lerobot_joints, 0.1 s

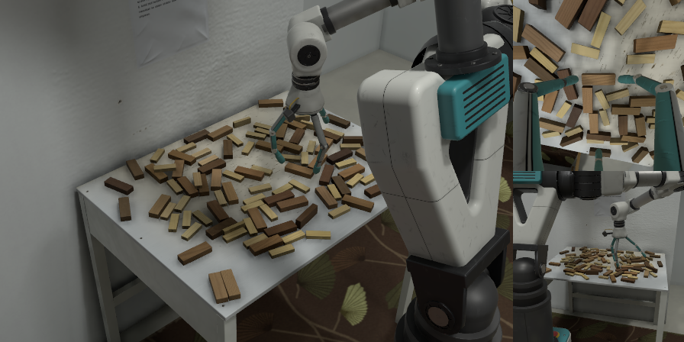R joints 115 59 -123 104 -97 66 -119, 538 -292 32, 2 -6 -100, 97 -24 3, 145, tips 0 -50 199, 42 24 199, -119 69 177. Torso joints 142. Base. Camera -222 681 881, 55 -59 -59, -73 -69 1
{"j1.pos": 114.7, "j2.pos": 58.8, "j3.pos": -122.7, "j4.pos": 104.4, "j5.pos": -97.0, "j6.pos": 65.5, "j7.pos": -118.9, "grip.pos": 83, "thumb_x.pos": 0.0, "thumb_y.pos": -49.6, "thumb_z.pos": 199.4, "index_x.pos": 42.4, "index_y.pos": 24.2, "index_z.pos": 199.4, "middle_x.pos": -119.3, "middle_y.pos": 69.3, "middle_z.pos": 177.0, "t1.pos": 141.8, "forward.pos": 0.0, "left.pos": 0.0, "turn_left.pos": 0.0}

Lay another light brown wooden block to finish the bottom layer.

{"j1.pos": 112.9, "j2.pos": 58.2, "j3.pos": -122.9, "j4.pos": 103.5, "j5.pos": -98.0, "j6.pos": 63.9, "j7.pos": -118.5, "grip.pos": 83, "thumb_x.pos": 0.0, "thumb_y.pos": -49.7, "thumb_z.pos": 199.4, "index_x.pos": 42.4, "index_y.pos": 24.3, "index_z.pos": 199.4, "middle_x.pos": -119.0, "middle_y.pos": 69.3, "middle_z.pos": 177.1, "t1.pos": 141.8, "forward.pos": 0.1, "left.pos": 0.0, "turn_left.pos": 0.0}
